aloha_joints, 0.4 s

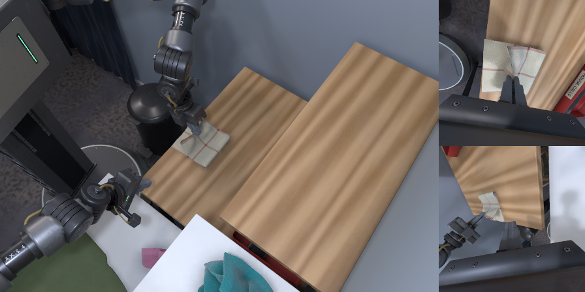R joints 82 34 -100 115 -37 -9 -7, 483 -33 909, 13 66 -74, -14 -73 -67, 0. L joints 88 33 -106 114 -69 -24 70, 513 202 859, 28 -5 -96, 95 -15 29, 3. Torso joints 730. Base. Camera 858 -269 1842, -23 41 -88, 90 44 -3
[1.542, 0.575, -1.844, 1.993, -1.209, -0.411, 1.214, 0.02, 1.438, 0.590, -1.742, 2.001, -0.644, -0.165, -0.120, 0.00, 0.730, 0.000, 0.000, 0.000]

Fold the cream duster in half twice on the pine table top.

[1.551, 0.613, -1.840, 2.019, -1.213, -0.404, 1.201, 0.03, 1.438, 0.591, -1.742, 2.000, -0.643, -0.164, -0.121, 0.00, 0.730, 0.000, 0.000, 0.000]
